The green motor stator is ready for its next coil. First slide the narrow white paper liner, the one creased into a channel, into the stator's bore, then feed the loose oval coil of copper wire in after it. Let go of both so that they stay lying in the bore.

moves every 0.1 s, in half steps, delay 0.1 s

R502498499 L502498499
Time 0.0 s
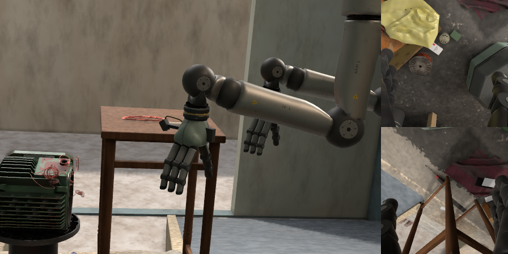C514 R566617686501600500442500419126t500425645i523574647m500574647r477574647e652574679 L507613577500600500558500581126t500576645i523426647m500426647r477426647e595576582

Li500498499r500498499
Li500490495r500490495
Li500486493r500486493
L502498501i500480489r500480489
Li500485491r500485491
Li500487491r500487491
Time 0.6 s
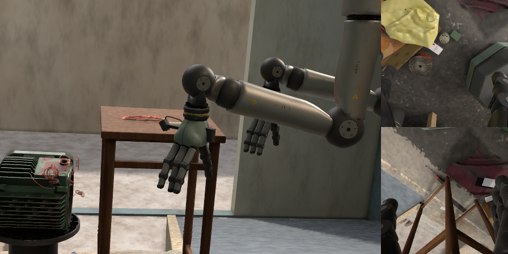C514 R565617686501600500442500419126t500425645i523574647m500574647r477574647e652574679 L507613577500600500558500581126t500576645i523413640m500426647r477413640e595576582

Li500491492r500491492
R502500501
Li500496497r500496497
R508498506 L500496508501502502500t500496500m500504500
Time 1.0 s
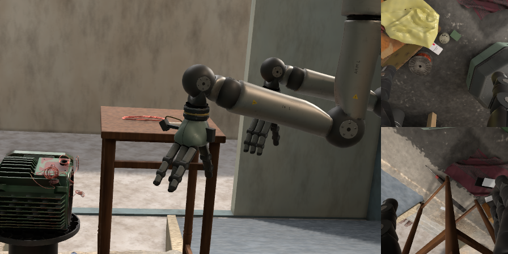C514 R565617686501600500442500419126t500425645i523574647m500574647r477574647e652574679 L507613577500600500558500581126t500576645i523400631m500426647r477400631e595576582

R516498512 L495496520501508502500t500493500m500508500
R529498524 L489494538502514501500t500490500m500510500
R543498536 L482494558503522503500t500489500m500510500
R556500548 L477492578503528505500t500491500m500510500
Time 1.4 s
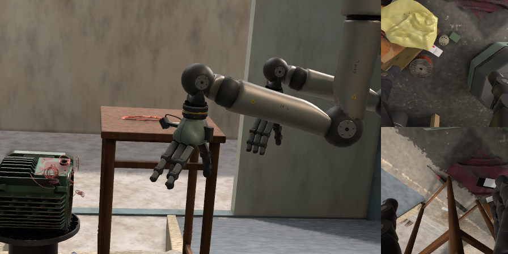C514 R569617689501600500442500419126t500425645i523574647m500574647r477574647e655575678 L506612582499600501563500578117t500569645i523397629m500434647r477397629e594576583

R566500557 L475490593506534507500t500492500m500511500
R572500562 L474486598506536507500t500494500m500511500
R574500563 L475484602504536507500t500494500m500511500
R572498562 L478482599504536507500t500494499m500511500
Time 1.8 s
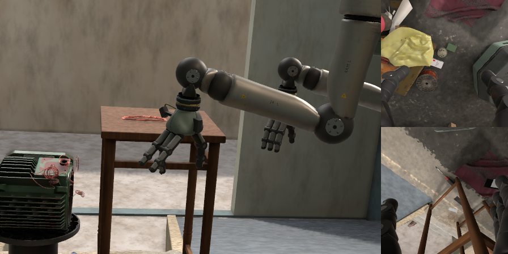C514 R582617701500600500442500419126t500425645i523574647m500574647r477574647e665575675 L500610601495600505580501560095t500559646i523397629m500446647r477397629e589575590

R572498562 L482480598504536509500t500493499m500511500
R569500559 L484476599504536509500t500492499m500512500
R558500549 L486474597504536509500t500491500m500512500
R545498538 L490472596503538510500t500491500m500512500
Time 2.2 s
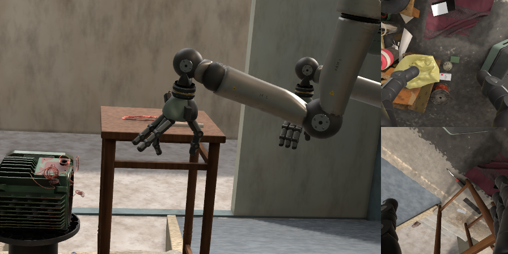C514 R598617715500600500442500419126t500425645i523574647m500574647r477574647e672575670 L495606623491599509593505536075t500552645i523397629m500459647r477397629e584574597

R532498527 L494470597503538510500t500491500m500512500
R518500514 L497470592503536510500t500491500m500505500
L499468591501536510500t500491500m500506500
L503466590501534510500t500490500
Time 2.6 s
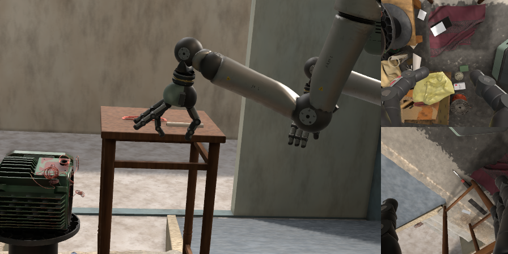C514 R605617721500600500442500419126t500425645i523574647m500574647r477574647e673574667 L493601642488598513599510511055t500544645i523397629m500471647r477397629e580572604

L507464589501536512500t500489500
L510464586499536513500t500488500
L511464584497536511500t500491498i500501501m500514496r500501501
L515464581497536511500t500499500i500501500m500500499r500501500
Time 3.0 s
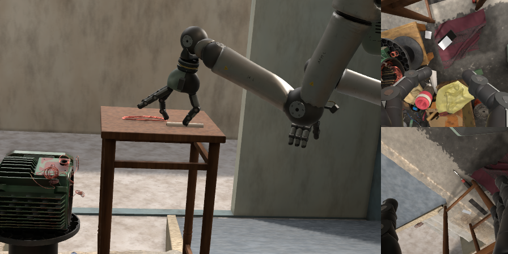C514 R605617721501600500442500419126t500425645i523574647m500574647r477574647e674574667 L494593664483597516596520481039t500532645i523397629m500475647r477397629e576570611

L518464578497536511500t500499500m500498500
L520462576497536511500t500498501i500499499r500499499
L521462573495536512500i500496496r500496496
L524464568495534512500t500498500i500496496r500496496
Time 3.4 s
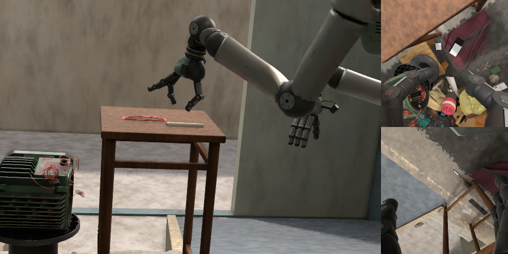C514 R605617721501600500442500419126t500425645i523574647m500574647r477574647e674574667 L498585682479596518585527455033t500528645i523401632m500477646r477401632e571567617

L527464565493534512500i500496497r500496497
L529464565491534515500i500498498r500498498
L528464561491534515500i500497497r500497497
L529468555491534513500i500499499r500499499
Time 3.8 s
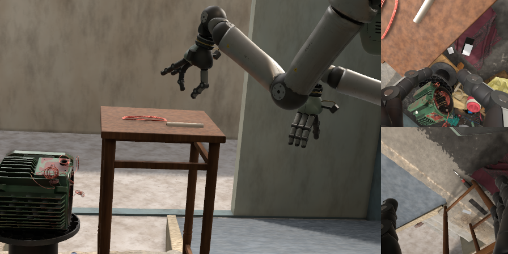C514 R605617721501600500442500419126t500425645i523574647m500574647r477574647e674574667 L503577697474595518567531433032t500526645i523398630m500476646r477398630e568563623

L530468552491532513500
L532466552489532515500
L533470547488532516500
L532472543487532514500
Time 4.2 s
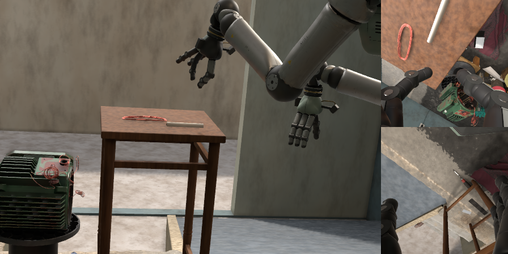C514 R605617721501600500442500419126t500425645i523574647m500574647r477574647e674574667 L509571709468593517545531416032t500526645i523397629m500476646r477397629e565559629

L531472540485530514500
L532472537484530517500
L531474533484530517500
L531474531484530517500
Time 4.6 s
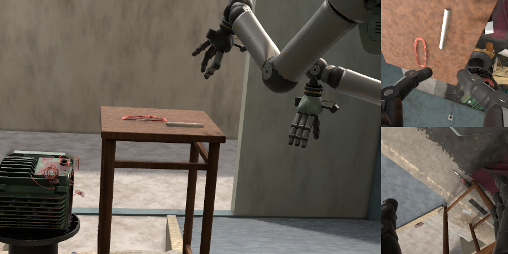C514 R605617721501600500442500419126t500425645i523574647m500574647r477574647e674574667 L516565718461591515520524405032t500526645i523397629m500476646r477397629e563554634

L528474530484528517500
L527478526484524517500
L524480521485522514500
L518486514488518511500
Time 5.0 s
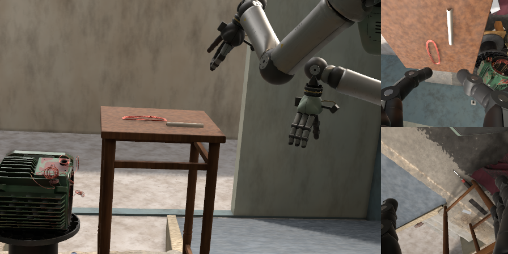C514 R605617721501600500442500419126t500425645i523574647m500574647r477574647e674574667 L522560725452587512498512401032t500526645i523397629m500476646r477397629e561549639

L513490509493510506500
L507494504497506503500
hold
hold
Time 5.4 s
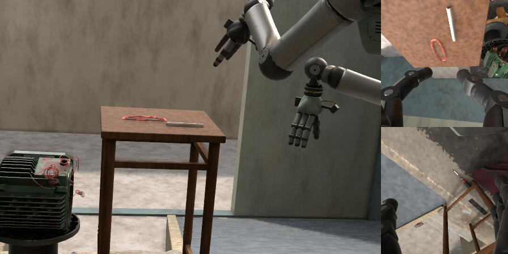C514 R605617721501600500442500419126t500425645i523574647m500574647r477574647e674574667 L525558728448585511487505401032t500526645i523397629m500476646r477397629e561547642

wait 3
L501496496
R499496498
hold
hold
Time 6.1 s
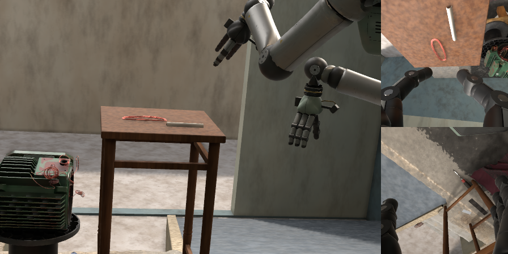C514 R605617721501600500442500419126t500425645i523574647m500574647r477574647e674574667 L525557728448585511487506401032t500526645i523397629m500476646r477397629e561547641

hold
R501502498 L501502498
R501512498e498514499 L501510498e501510504
R502526499e498528499 L499524498e502526506
R500536500e498540501 L499536498e501536504
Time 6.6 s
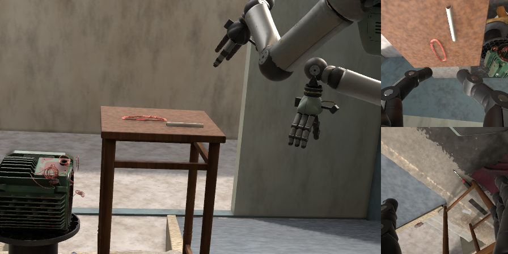C514 R605618721501600500442500419126t500425645i523574647m500574647r477574647e674575667 L525558728448585511487506401032t500526645i523397629m500476646r477397629e561548641

R499546498e501542504 L499546498e498540499
R499548498e503542503 L501548498e497542497
R502546499e502542501 L501546498e498540499
R502540499e500540500 L502540499e498538501
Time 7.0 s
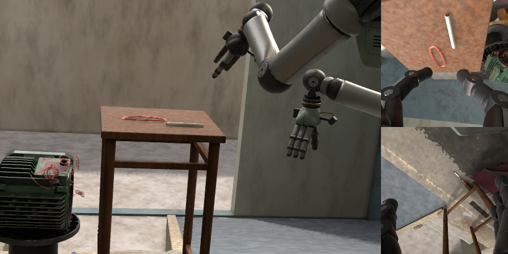C514 R605628721501600500442500419126t500425645i523574647m500574647r477574647e674584668 L525568727448585511487505401032t500526645i523397629m500476646r477397629e561557641

R501536498e498540501 L502536499e499538502
R499536498e498540501 L501536498e501538502
R499538498e498540501 L501536498e501538502
R502538499e498540501 L501538498e499538502
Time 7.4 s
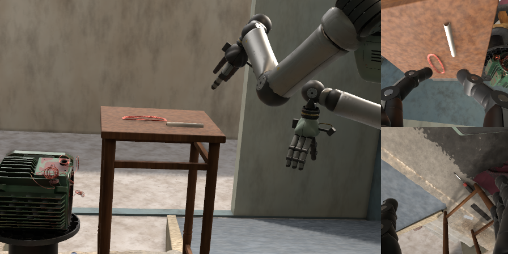C514 R605637721501600500442500419126t500425645i523574647m500574647r477574647e674592668 L525577728448585511487505401032t500526645i523397629m500476646r477397629e561566641

R502536499e498540501 L499536498e499538502
R499538498e498540501 L499538498e498538501
R499540498e499542502 L501538498e498538501
R500536500e499540502 L501536498e499538502
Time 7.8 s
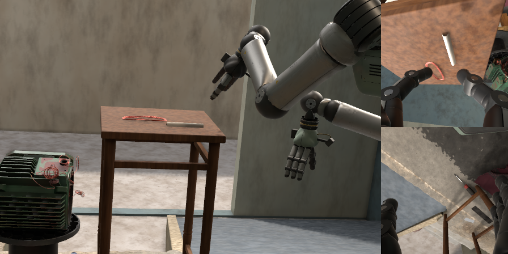C514 R605646721501600500442500419126t500425645i523574647m500574647r477574647e674601668 L525586728448585511487505401032t500526645i523397629m500476646r477397629e561575641

R502536499e498540501 L502536499e499538502
R502530499e496540499 L500532500e499536504
R499522498e493536498 L499522498e500530506
hold
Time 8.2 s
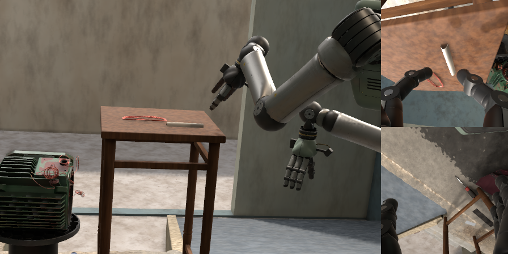C514 R605654721501600500442500419126t500425645i523574647m500574647r477574647e674610667 L525594728448585511487505401032t500526645i523397629m500476646r477397629e561583641

hold
hold
hold
hold
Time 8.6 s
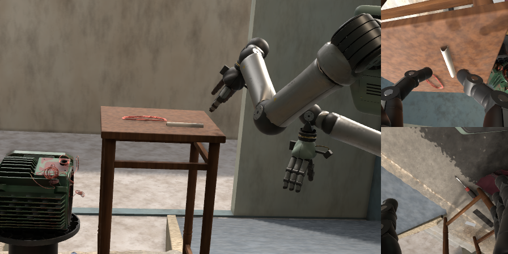C514 R605655721501600500442500419126t500425645i523574647m500574647r477574647e673612667 L525595728448585511487506401032t500526645i523397629m500476646r477397629e561585642

L494512500
L486526504
L479540506
L475546507
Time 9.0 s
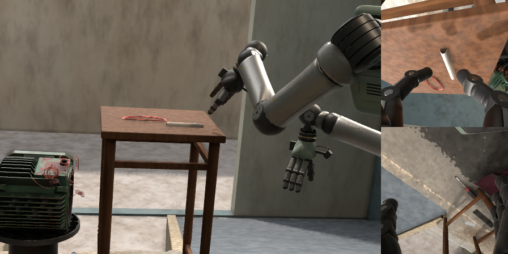C514 R605655721501600500442500419126t500425645i523574647m500574647r477574647e673612667 L523598728448585511487505401032t500526645i523397629m500476646r477397629e560585641

L474544505
L478532504500500500500
L486520502
L492512500
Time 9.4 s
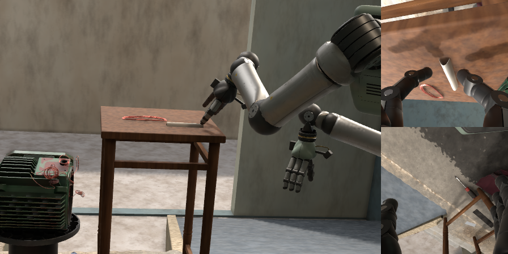C514 R605655721501600500442500419126t500425645i523574647m500574647r477574647e673612667 L518608730448585511487505401032t500526645i523397629m500476646r477397629e557585639

L496506499501500502500
hold
L499498498
hold
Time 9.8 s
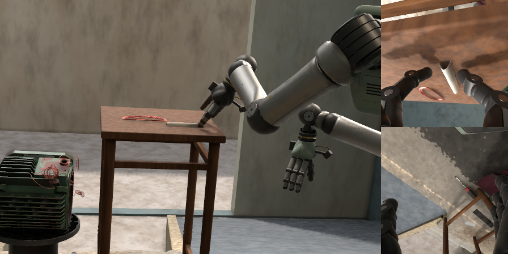C514 R605655721501600500442500419126t500425645i523574647m500574647r477574647e673612667 L517610730448584511487505401032t500526645i523397629m500476646r477397629e556584639

hold
L498500499
L496502499
L494502500
L494502500
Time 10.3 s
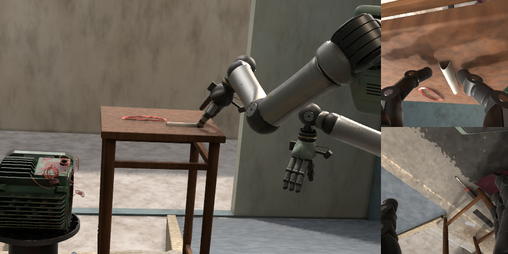C514 R605655721501600500442500419126t500425645i523574647m500574647r477574647e673612667 L516610730448584511487505401032t500526645i523397629m500476646r477397629e556584639

L496504499
L498504499
L501498498
L502498499
hold
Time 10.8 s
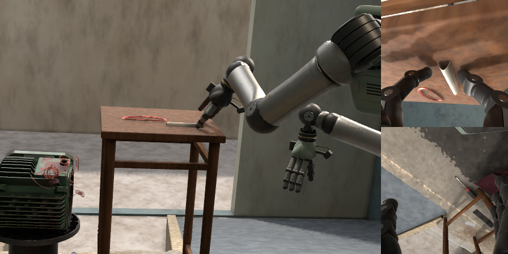C514 R605655721501600500442500419126t500425645i523574647m500574647r477574647e673612667 L515611730447584511487505401032t500526645i523397629m500476646r477397629e555584638

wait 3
Lt500499500
Lt500496500m500504500
Lt500495500
Lt500495500m500504500
Lt500495500m500504500
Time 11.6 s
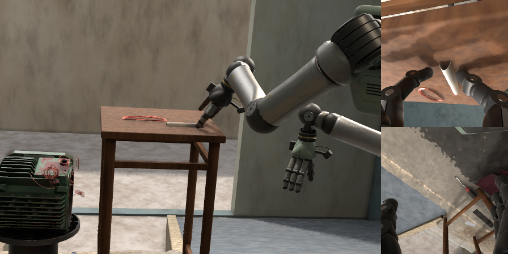C514 R605655721501600500442500419126t500425645i523574647m500574647r477574647e673612667 L515611730448584511487505401029t500524645i523397629m500477646r477397629e556584639

Lt500495500m500504500
Lt500495500m500504500
Lt500495500m500504500
Lt500495500m500504500
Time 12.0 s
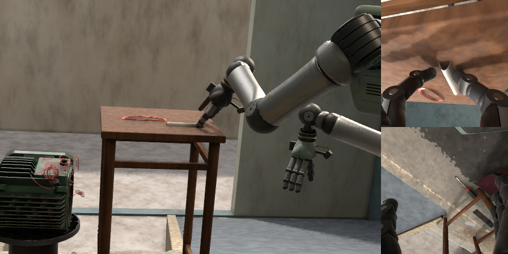C514 R605655721501600500442500419126t500425645i523574647m500574647r477574647e673612667 L515611730448584511487505401018t500518645i523397629m500482646r477397629e556584639

Lt500495500m500504500
Lt500495500m500504500
Lt500495500m500504500
Lt500495500m500505500
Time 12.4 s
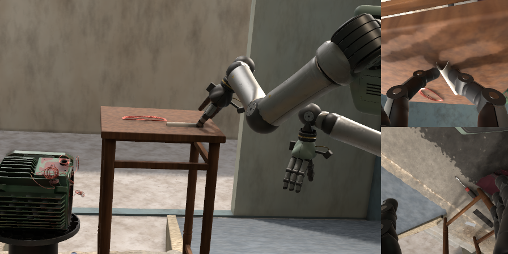C514 R605655721501600500442500419126t500425645i523574647m500574647r477574647e673612667 L515611730448584511487505401009t500513645i523397629m500486647r477397629e556584639

Lt500494500m500506500
Lt500494499
Lt500497499m500503499
Lt500493497i500501501m500510496r500501501
Lt500489495i500506505m500516493r500506505
Lt500487494m500520491
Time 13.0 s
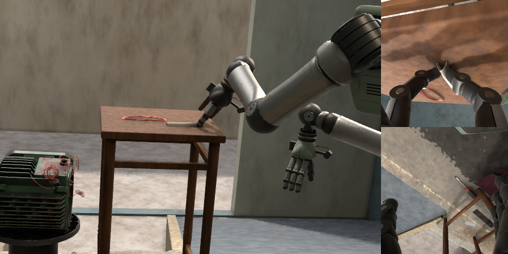C514 R605655721501600500442500419126t500425645i523574647m500574647r477574647e673612667 L515610730448584511487505401003t500510646i523398629m500489647r477398629e556584639

Li500506505r500506505
Li500506505r500506505
Li500506505r500506505
Li500507505r500507505
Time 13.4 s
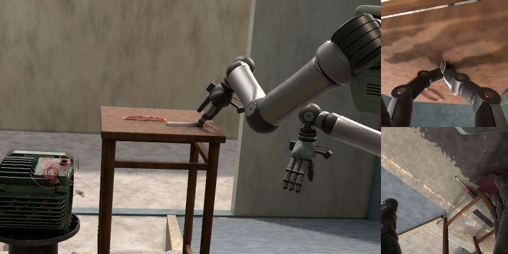C514 R605655721501600500442500419126t500425645i523574647m500574647r477574647e673612667 L515611730448584511487505401000t500509645i523405635m500492646r477405635e556584639

hold
L499494496
L498488492i500504502r500504502
L495478487501498502500i500504502r500504502
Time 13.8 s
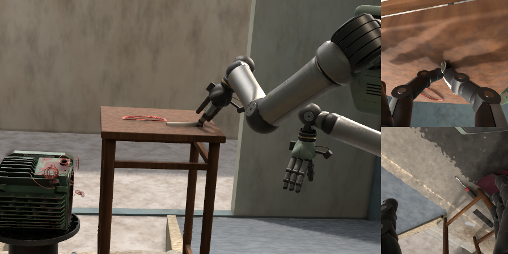C514 R605655721501600500442500419126t500425645i523574647m500574647r477574647e673612667 L515610730447584511487505401000t500509645i523411640m500492646r477411640e556584638

L491470482501498504500i500504503r500505503
L486466471501498504500i500505503r500505503
L480466456500498506500i500503502
L470474442500498506500i500499499r500502501
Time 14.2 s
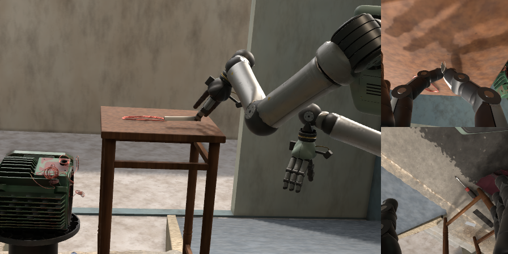C514 R605655721501600500442500419126t500425645i523574647m500574647r477574647e673612667 L512604725445583511489505401000t500509645i523416643m500492646r477417643e555585636

L465484429501496504500i500499499
L458492416501496504500
L454496409500498506500i500502501r500501500
L453498405500498506500i500503501
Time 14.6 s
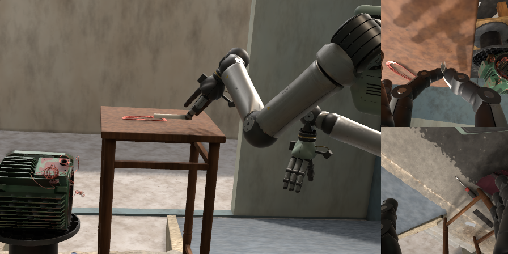C514 R605655721501600500442500419126t500425645i523574647m500574647r477574647e673612667 L504601708442581510490505401000t500509645i523416643m500492646r477418644e553591626

L453500405500496506500r500502501
L453500407500496506500i500502501r500503501
L453500407500498506500i500503501
L453498407499498504500i500503501
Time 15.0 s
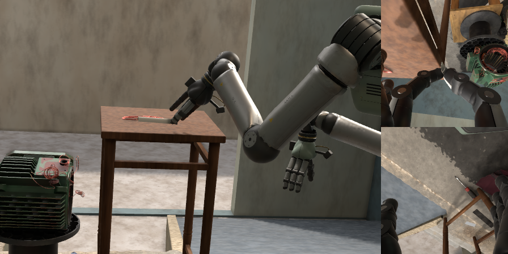C514 R605655721501600500442500419126t500425645i523574647m500574647r477574647e673612667 L493601687438578509492505400000t500509645i523419644m500492646r477421645e552597610

L453498407501496504500
L453500407502496506500
L454502409500498506500
L454510411500498506500
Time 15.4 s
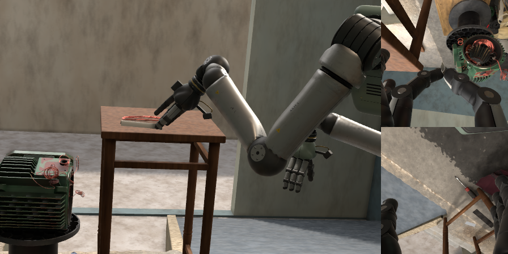C514 R605655721501600500442500419126t500425645i523574647m500574647r477574647e673612667 L482601667435576508493505400000t500509645i523422645m500492646r477422645e555601596

L458524418500498506500
L463542423499498504500
L468556432501496504500
L472562441
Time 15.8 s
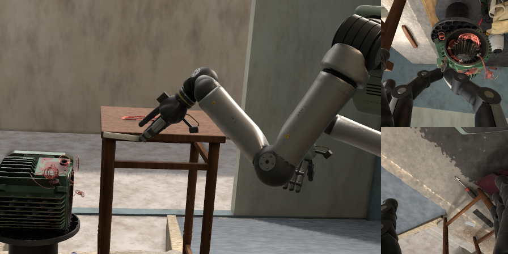C514 R605655721501600500442500419126t500425645i523574647m500574647r477574647e673612667 L473608649432573507495505400000t500509645i523422645m500492646r477422645e557602581

L476560448
L484546463501500502500
L490528478
L497512488
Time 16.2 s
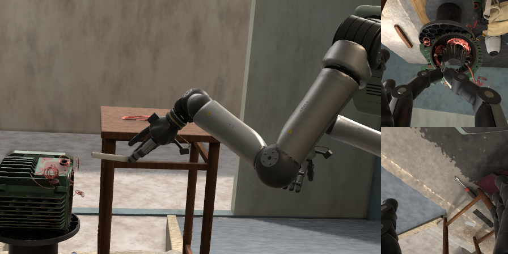C514 R605655721501600500442500419126t500425645i523574647m500574647r477574647e673612667 L468620639431572507496505400000t500509645i523422645m500492646r477422645e556598565

L501502498
hold
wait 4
L503496503
hold
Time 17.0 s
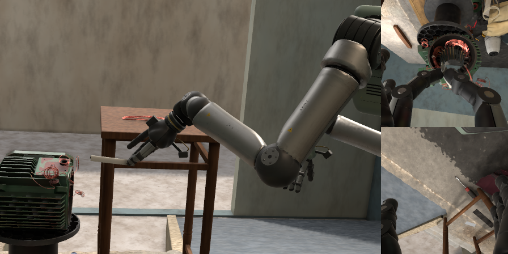C514 R605655721501600500442500419126t500425645i523574647m500574647r477574647e673612667 L467621639431572507496505400000t500509645i523422645m500492646r477422645e556597562

hold
hold
L498510501500502500500
L494526502499504498500
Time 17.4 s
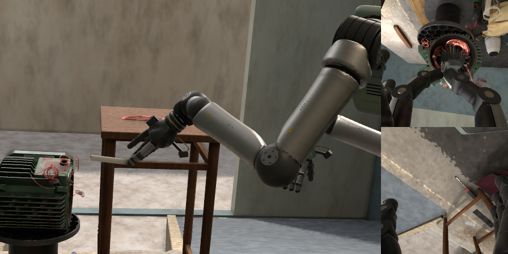C514 R605655721501600500442500419126t500425645i523574647m500574647r477574647e673612667 L467621639431572507495506400000t500509645i523422645m500492646r477422645e555597563

L490546501498506494500e490492494
L488564501500508492500e489492497
L485572500500510492500
L484574500500510492500
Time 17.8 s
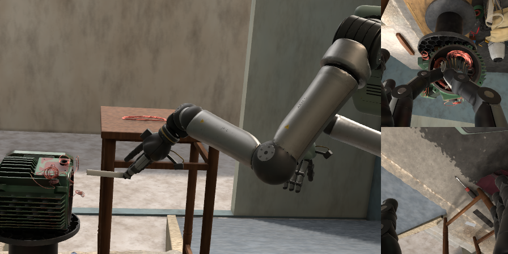C514 R605655721501600500442500419126t500425645i523574647m500574647r477574647e673612667 L465633640435576510491505401000t500509645i523422645m500492646r477422645e553595561

L473564499502510493500
L464548497503508497500
L455532495506506500500
L445520496509504504500
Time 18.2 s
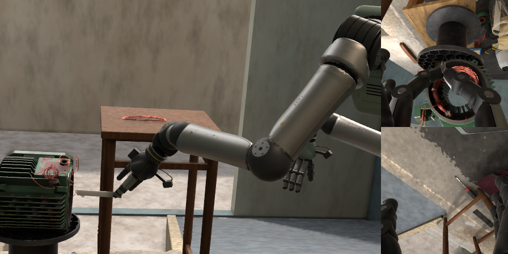C514 R605655721501600500442500419126t500425645i523574647m500574647r477574647e673612667 L458647639439578515485507401000t500509645i523422645m500492646r477422645e551593562

L441514497509504504500
L441512495509504504500
L443512494510504506500
L447512493510504506500
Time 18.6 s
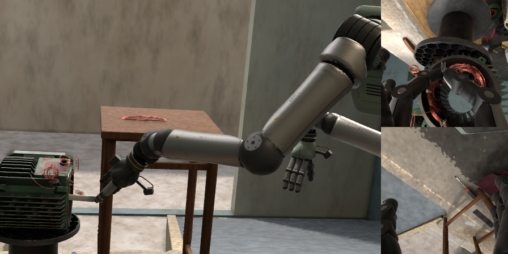C514 R605655721501600500442500419126t500425645i523574647m500574647r477574647e673612667 L445651639438575522481514403000t500509645i523422645m500492646r477422645e546591566

L450510492510506508500
L452510492510506508500
L459510492510506506500
L463508493508506506500
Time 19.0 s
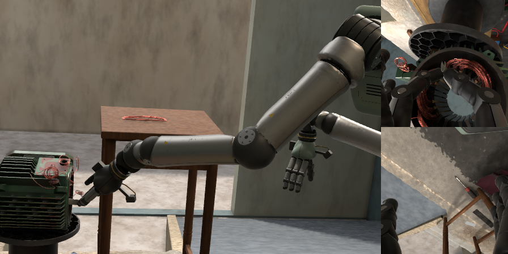C514 R605655721501600500442500419126t500425645i523574647m500574647r477574647e673612667 L433654637436570531477520405000t500509645i523422645m500492646r477422645e543589570

L471508493505506505500
L478506495
L485502498500502500500
L494502500m500515493
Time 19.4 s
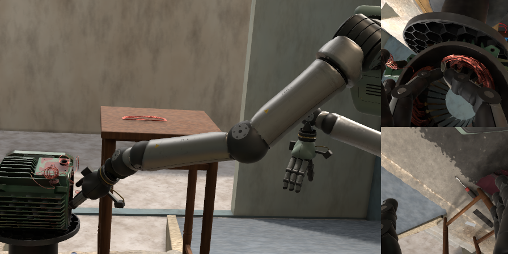C514 R605655721501600500442500419126t500425645i523574647m500574647r477574647e673612667 L427656636435568535473523407000t500509645i523422645m500492646r477422645e539587574

Lt500494496i500494497m500510495r500494497
L500498500t500503499i500486492m500500499r500484491
Lt500509500i500481489m500492501r500483490
Lt500509500i500485490m500491501r500487491
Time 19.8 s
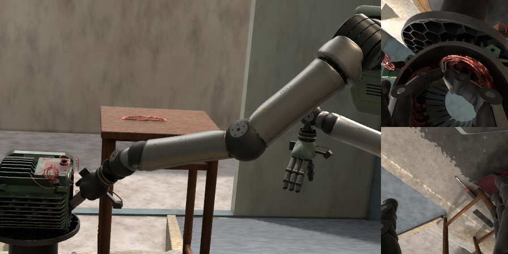C514 R605655721501600500442500419126t500425645i523574647m500574647r477574647e673612667 L426656636436568535473523407001t500510644i523414641m500492646r477413640e538587576

Lt500508500i500489492m500491501r500489491
Lt500504500i500492494m500496500r500492494
Lm500499500r500493495
hold
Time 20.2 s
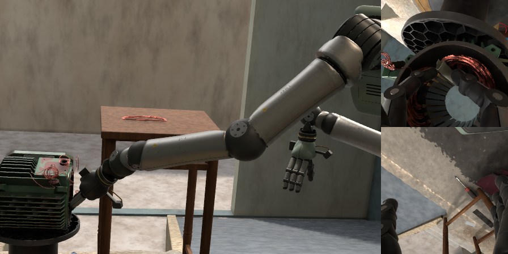C514 R605655721501600500442500419126t500425645i523574647m500574647r477574647e673612667 L426656636436568535473523407017t500518645i523398630m500483647r477398630e538587576

L506494500
L511492503
L517486504
L524482506t500501500m500499500
L531476508501500502500
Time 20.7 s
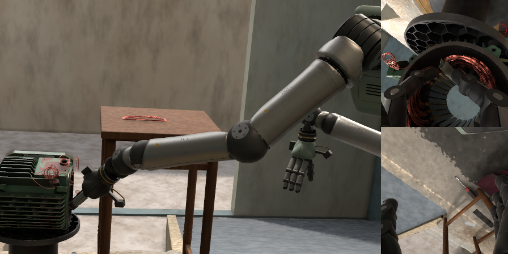C514 R605655721501600500442500419126t500425645i523574647m500574647r477574647e673612667 L428655637436568535473523407017t500518645i523397629m500483647r477397629e539587574

L534472510
L534470510501500504500
L534472510
L527476509
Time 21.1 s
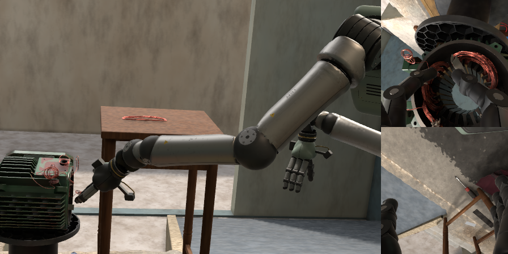C514 R605655721501600500442500419126t500425645i523574647m500574647r477574647e673612667 L435650639434567535472522407019t500519645i523397629m500482647r477397629e543589567

L516482506501500502500
hold
L502496501
hold
